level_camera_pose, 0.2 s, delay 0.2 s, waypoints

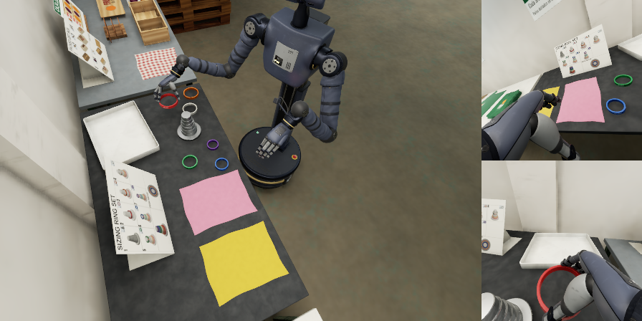R -356 1003 1017, 7 81 -58, -97 -9 -24, 96, tips 16 -12 123, 21 98 127, 4 103 125, -13 101 122, -28 94 107. L 162 915 655, -24 97 -2, 63 17 76, 96, tips 15 12 123, 21 -106 124, 4 -106 125, -13 -107 122, -28 -104 102. Base. Camera 1159, 4 85 53, 100 -5 0
R411751504507581442403491476096t500500500i500500500m500500500r500500500l500500500 L541729414476597498563517576096t500500500i500500500m500500500r500500500l500500500 B500500500

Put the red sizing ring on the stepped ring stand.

R419745497506582443404491475081t500508502i499501500m500491500r500498500l500501500
